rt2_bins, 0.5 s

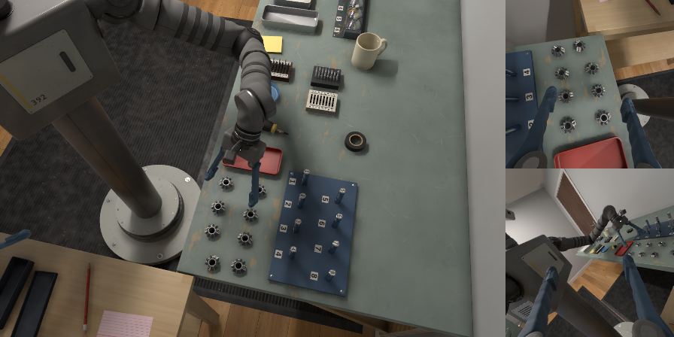R 336 -229 1156, -7 99 -7, 90 3 -43, 124. L 528 189 952, 15 -48 -86, -96 -27 -1, 124. Camera 875 -5 1836, -36 28 -89, 65 76 -3

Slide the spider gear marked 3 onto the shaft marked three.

0 128 128 128 128 128 128 0 130 125 125 130 130 126 0
